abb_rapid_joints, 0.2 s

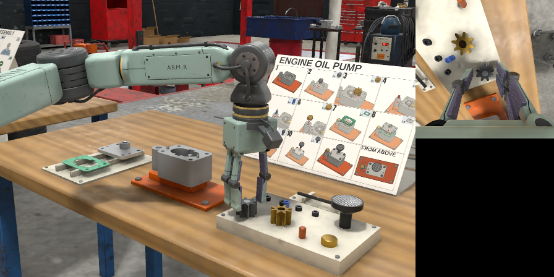R joints -51 95 84 95 -96 -95 -137, 758 28 65, 0 -1 -100, -100 -5 0, 48. Torso joints 618. Base. Camera 334 -716 420, 40 87 -28, 91 -41 1
MoveAbsJ [-50.8,95.1,83.9,94.8,-96.1,-95.5,-137.2], vmax, fine, tool0;
g_MoveTo 48.3;
Set_torso [618.4];
Set_base [0.0,0.0,0.0];

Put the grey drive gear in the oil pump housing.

MoveAbsJ [-50.8,95.2,83.9,94.7,-96.1,-95.6,-137.2], vmax, fine, tool0;
g_MoveTo 26.3;
